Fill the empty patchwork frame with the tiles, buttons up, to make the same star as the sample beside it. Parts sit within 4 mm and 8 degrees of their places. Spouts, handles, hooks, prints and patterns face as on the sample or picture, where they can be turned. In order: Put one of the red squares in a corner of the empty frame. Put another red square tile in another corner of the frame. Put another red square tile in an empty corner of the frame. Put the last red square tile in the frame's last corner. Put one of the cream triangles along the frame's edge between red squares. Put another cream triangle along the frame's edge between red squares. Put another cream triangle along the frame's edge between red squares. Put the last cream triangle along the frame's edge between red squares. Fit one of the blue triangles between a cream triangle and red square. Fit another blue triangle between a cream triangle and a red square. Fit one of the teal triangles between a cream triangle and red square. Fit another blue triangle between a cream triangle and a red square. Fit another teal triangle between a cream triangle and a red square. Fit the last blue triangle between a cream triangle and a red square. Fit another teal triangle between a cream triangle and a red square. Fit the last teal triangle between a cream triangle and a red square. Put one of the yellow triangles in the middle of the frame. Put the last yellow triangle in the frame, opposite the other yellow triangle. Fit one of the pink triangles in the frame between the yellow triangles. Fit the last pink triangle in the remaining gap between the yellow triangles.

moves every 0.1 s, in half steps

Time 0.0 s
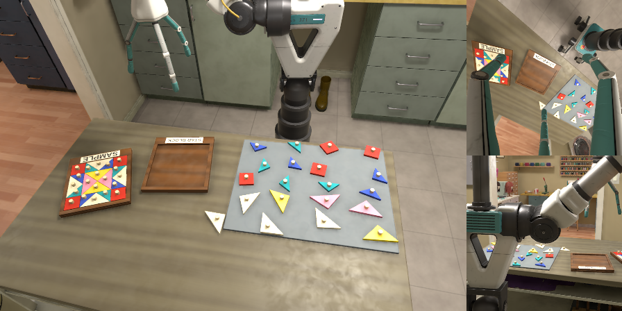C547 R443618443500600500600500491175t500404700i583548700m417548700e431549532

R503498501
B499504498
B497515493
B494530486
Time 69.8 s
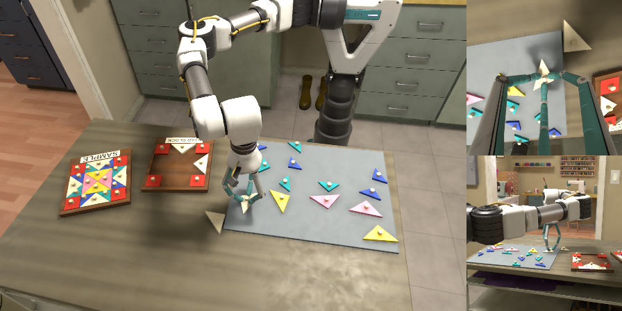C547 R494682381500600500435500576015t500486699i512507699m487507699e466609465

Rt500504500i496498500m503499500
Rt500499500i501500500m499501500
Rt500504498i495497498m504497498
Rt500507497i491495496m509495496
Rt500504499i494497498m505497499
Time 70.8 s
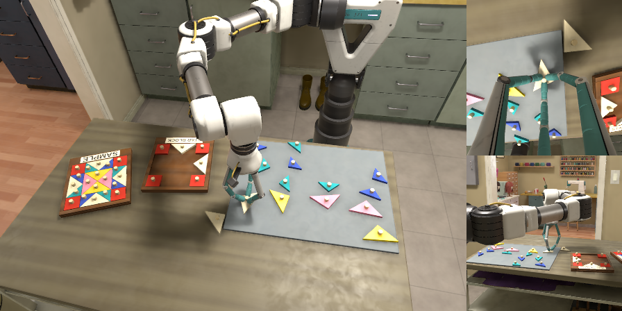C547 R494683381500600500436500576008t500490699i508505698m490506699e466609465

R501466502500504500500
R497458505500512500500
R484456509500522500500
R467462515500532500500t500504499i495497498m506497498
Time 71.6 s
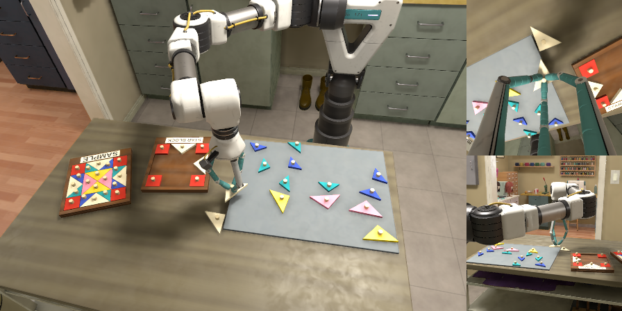C547 R483673385500600500460500592008t500490699i508504699m491505699e462606471

R395496539501548502500
R394496541501548502500i493497497m507496497
R394496541501546502500
R392496542500546500500
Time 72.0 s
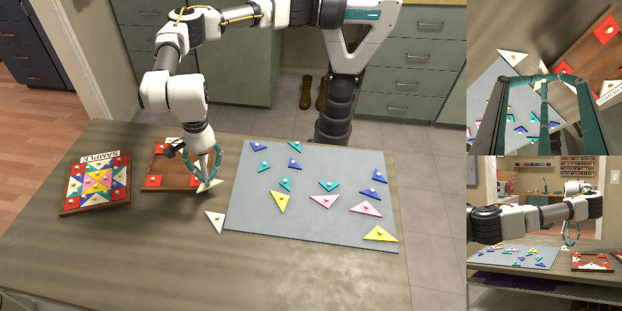C547 R465673391500600500486500599007t500490698i508504698m491505698e458606480

R397500540500546500500
R402504536501548502500i493496497
R418510531501546502500m507495497
R435512526499544503500t500505498m508495497
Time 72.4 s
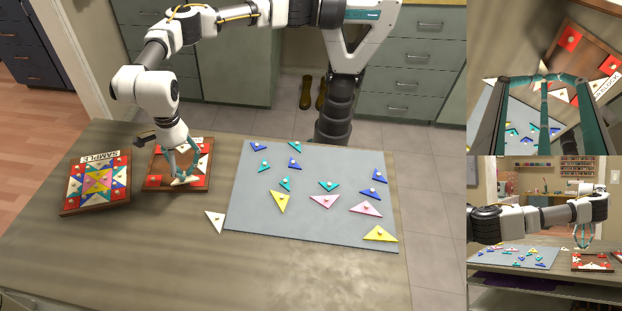C547 R449674397500600500512499599007t500490698i508504698m491505698e455607486

R452510520499538503500t500506498
R469508514499528503500
R484504508500518500500
R493502504500510500500
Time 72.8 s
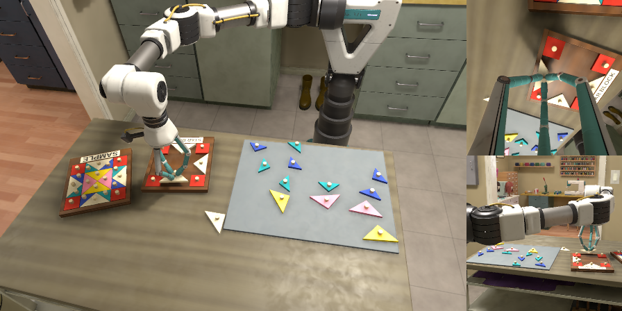C547 R442676399500600500529500596007t500490698i508504698m491505698e454608488

hold
hold
hold
hold
R505504503500502500500
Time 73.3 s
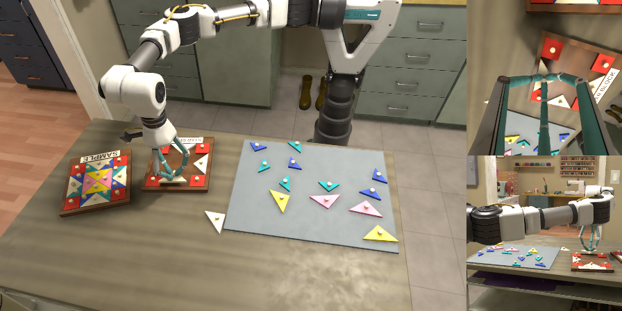C547 R442676399500600500531500595007t500490698i508504698m491505698e454608488

R505514503500504500500
R505520503
R503522503
R503518501
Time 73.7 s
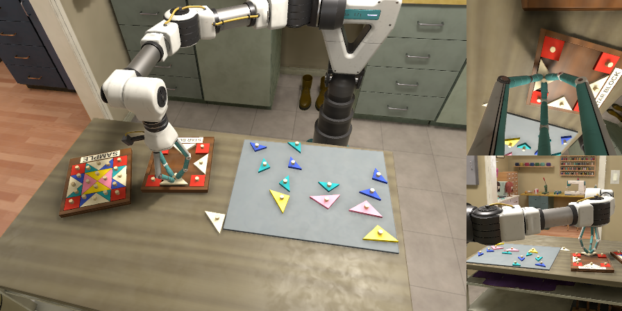C547 R442680399500600500533500594007t500490698i508504698m491505698e453609488

R502512499
R504508499
R504506499
hold
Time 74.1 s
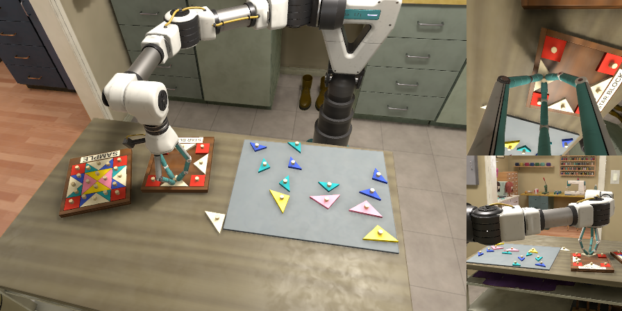C547 R442682399500600500533500594007t500490698i508504698m491505698e453610488

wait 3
Rt500503499i496498498m504497498
Rt500499500i499500500m500500501
Ri501500500m499500500
Rt500498500i501501500m499501500
Ri501501500m498501500
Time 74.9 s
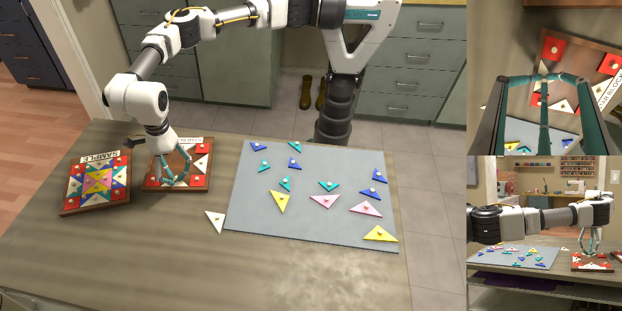C547 R442682399500600500533500594011t500488698i510505699m489506699e453610488

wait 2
R503486501t500498500i502501500m497502500
R503474501t500491500i509505500m491505500
R506460498500498500500t500489501i511506501m490506501
R512456492500496500500t500492501m493504501
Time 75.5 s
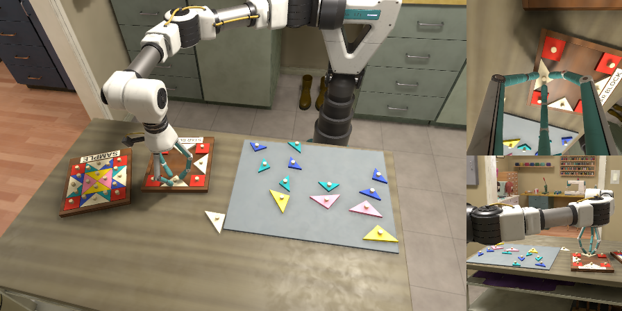C547 R442679399500600500533500594030t500479699i518510699m481511699e454609488

R529458478500494500500t500496501i504503501
R544464462500492500500
R565474443500490500500i501501500e529484442
R581480427500490500500
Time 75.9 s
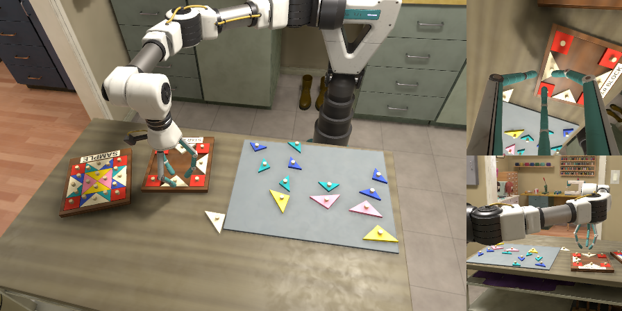C547 R448673393501600500529500596037t500475700i522513700m478513700e456607482

R594488414501490502500
R600494408500490500500
R597510411498488501500
R589522420498488501500
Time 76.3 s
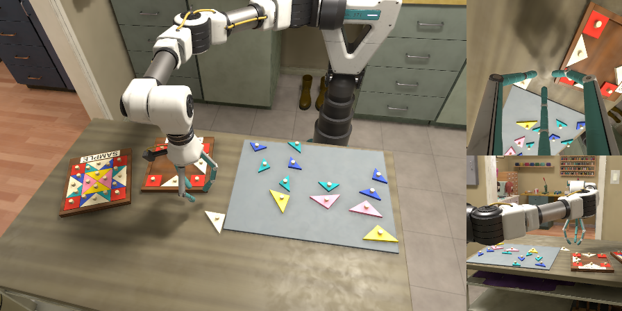C547 R462673379500600501523499597037t500475700i522513700m478513700e465605468

R575532433498488501500
R559536449498490501500
R541532465
R527524479498496501500
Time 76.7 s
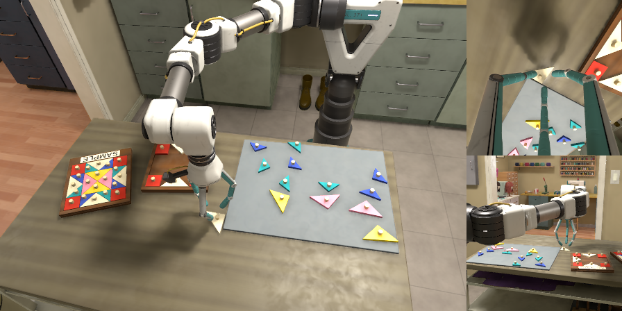C547 R472679369500600500517500598037t500475700i522513700m478513700e471608459

R516514491
R508506497500498500500
hold
R503498501
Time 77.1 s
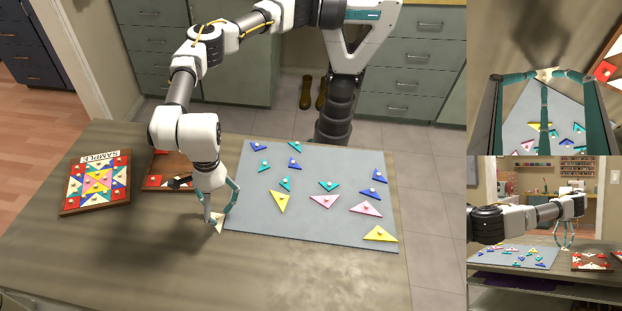C547 R474681368500600500516500599037t500475700i522513700m478513700e473609457

hold
hold
R503506503t500506500i495497500m505497500
R503516503t500512500i490494500m510494500
R503520503t500513500i489494500m511494500
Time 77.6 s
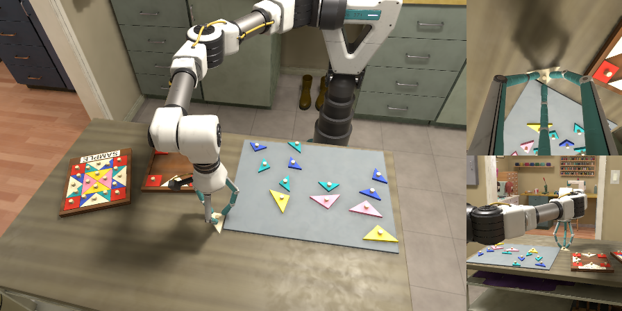C547 R474682368500600500516500599020t500485700i515509700m486508700e473610457

R503518501t500502499i497498499m502498499
Rt500506498i492495497m508495497
Rt500503500i497498500m503498500
Rt500504499i496498499m504498499
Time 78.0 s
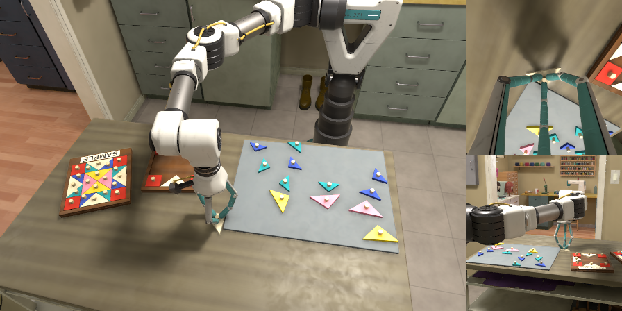C547 R474684367500600500516500599009t500489699i509506699m490505699e473611457

Rt500506498i492496497m508496497
Ri491495496m509495496
Ri492495497
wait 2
R503482503
R501468504i492496497
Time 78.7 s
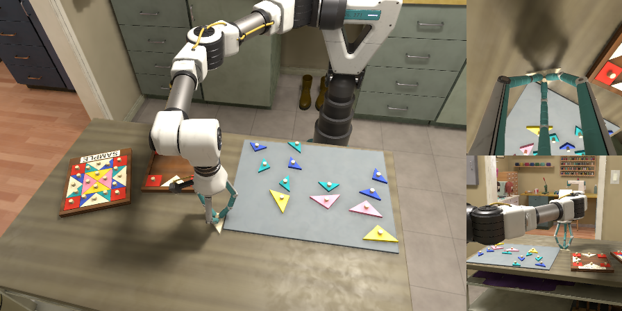C547 R474684368500600500516500599007t500490699i509505698m491505698e473611457

R498452507500504500500
R494446513500510500500
R479448526500516500500
R461456542500522500500
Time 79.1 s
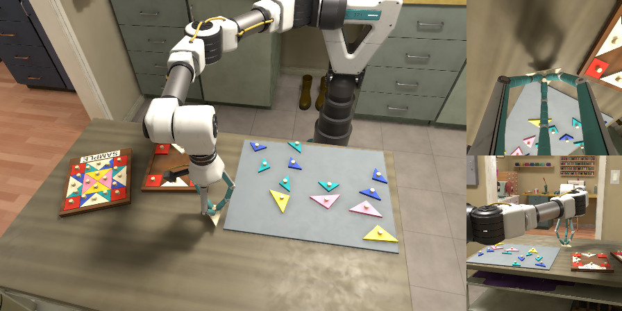C547 R472676370500600500522500598007t500490699i508505698m491505698e472607459

R441466564500526500500
R424476582500526500500
R413486594500528500500
R405492601500528500500
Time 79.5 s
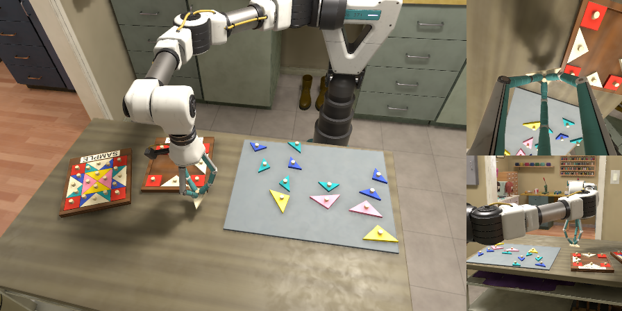C547 R459673382500600500536500593007t500490699i508505698m491505698e463606470

R404494603500528500500
R402496604502528499500
R402496606502526499500e459504593
R404498603503528501500e466502589
